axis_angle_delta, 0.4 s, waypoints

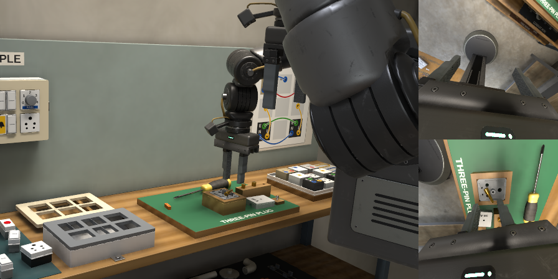R 575 -342 964, 0 0 -100, 99 -11 0, 36. L 313 -48 1228, 0 0 -100, 0 -100 0, 110. Camera -69 762 1344, 54 -81 -22, -82 -56 7

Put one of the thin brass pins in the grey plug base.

right position: 0.8 -0.4 -3.3; rotation: 0.00 -0.02 1.00 14.3; gripper: 1.7
left position: 0.0 0.0 0.0; rotation: -0.09 -0.03 1.00 0.1
